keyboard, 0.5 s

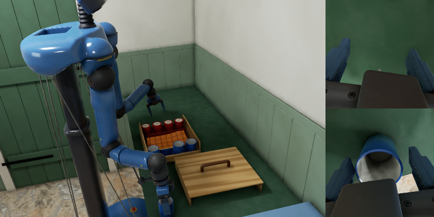R -50 890 890, 10 100 1, 3 0 -100, 88. L -105 880 1768, 21 98 5, -96 21 -20, 90. Base. Camera 955, -3 44 90, 100 8 0

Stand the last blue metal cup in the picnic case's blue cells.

R> f8
